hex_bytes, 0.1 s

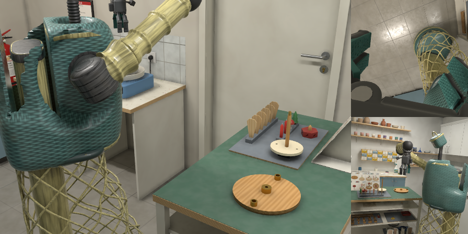R -276 362 1991, 0 100 0, 29 0 -96, 112. Base. Camera 1667, -1 39 92, 100 2 0

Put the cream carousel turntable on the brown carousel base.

8A09288168008029215BA800800800
